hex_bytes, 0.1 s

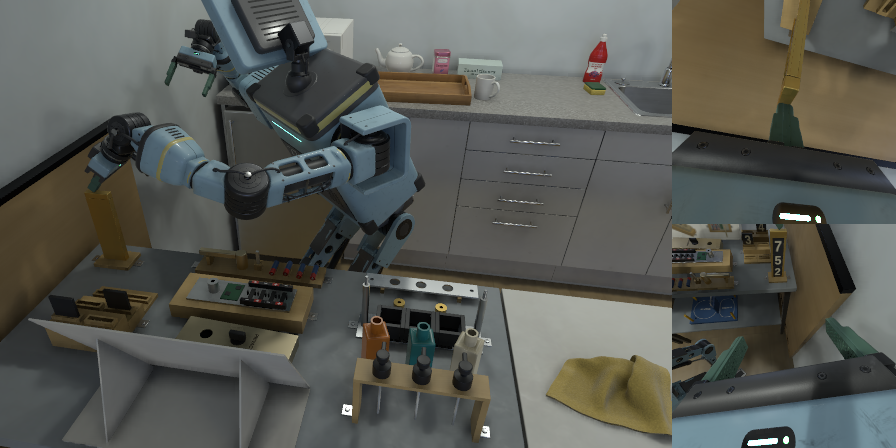R -465 473 1507, -27 64 -71, -96 -24 15, 110. L -595 581 1059, -64 76 11, -17 0 -99, 0. Base. Camera 816, 0 55 84, 100 -1 0

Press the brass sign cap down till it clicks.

8008008008008008000007FF8007FB800800800FFF800800800
